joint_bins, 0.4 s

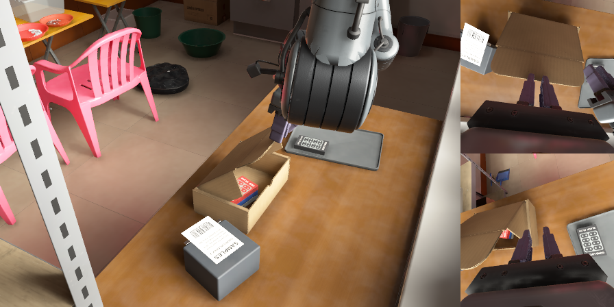R joints 4 32 -108 81 59 -39 -105, 165 -161 150, 61 5 -79, -16 -97 -18, 25. L joints 2 22 -83 100 23 -73 -131, 165 3 226, 19 -4 -98, -22 -98 0, 16. Torso joints 768. Base. Camera 20 789 761, 25 -76 -60, -95 -31 -1

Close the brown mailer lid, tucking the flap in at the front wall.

164 159 152 141 18 160 192 121 128 128 128 128 128 128 128 42 128 128 128 128
